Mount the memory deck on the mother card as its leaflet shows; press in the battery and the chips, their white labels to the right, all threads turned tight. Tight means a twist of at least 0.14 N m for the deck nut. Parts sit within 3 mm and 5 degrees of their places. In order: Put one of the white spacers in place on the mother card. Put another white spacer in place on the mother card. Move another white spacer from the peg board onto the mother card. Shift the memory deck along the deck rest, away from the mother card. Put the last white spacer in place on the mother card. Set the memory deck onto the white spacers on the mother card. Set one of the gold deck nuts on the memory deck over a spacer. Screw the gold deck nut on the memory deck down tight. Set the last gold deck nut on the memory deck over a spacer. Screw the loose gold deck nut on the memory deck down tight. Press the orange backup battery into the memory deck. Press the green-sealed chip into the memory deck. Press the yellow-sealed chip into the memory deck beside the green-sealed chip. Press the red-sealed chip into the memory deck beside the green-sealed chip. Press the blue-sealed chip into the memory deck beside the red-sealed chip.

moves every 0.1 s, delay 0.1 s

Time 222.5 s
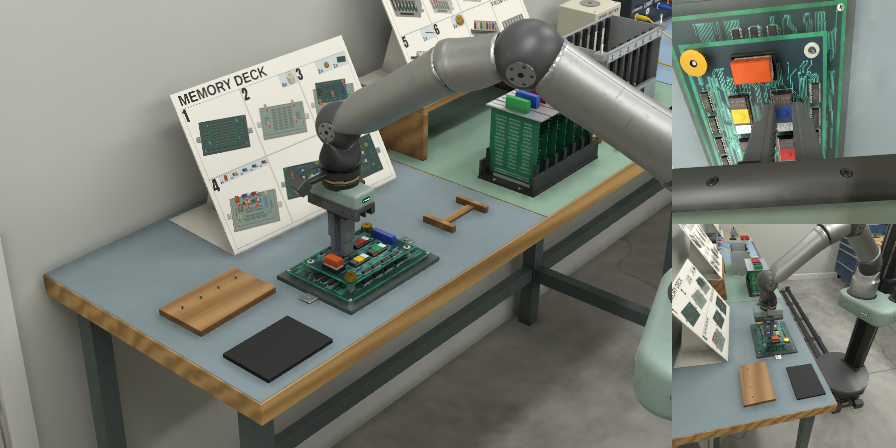C529 R500743661500600500426500567013e567640620

R499502501
R498501502
R497501502
R498501501
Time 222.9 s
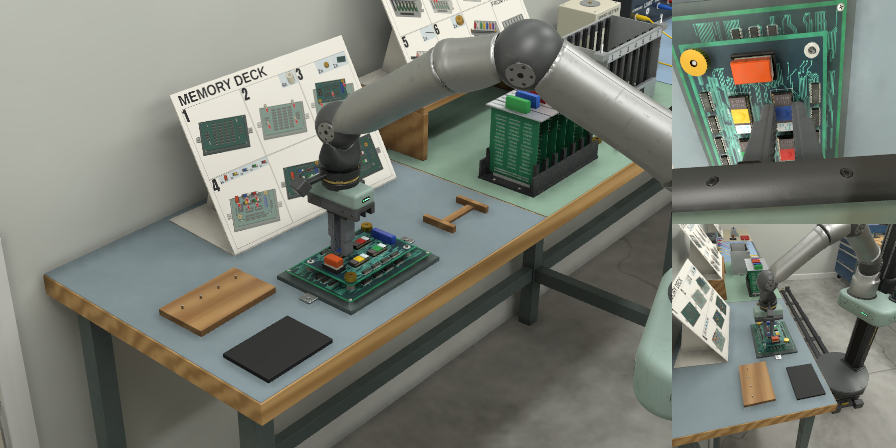C529 R500743661501600499426501567013e566640620

R500501500
R502501498
hold
hold
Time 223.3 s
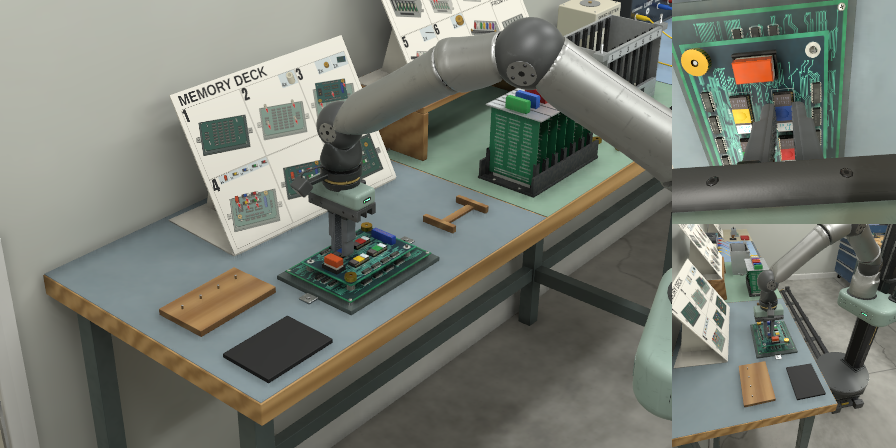C529 R500743661500600500426500567013e567640620

R500502499
R499503500
hold
hold
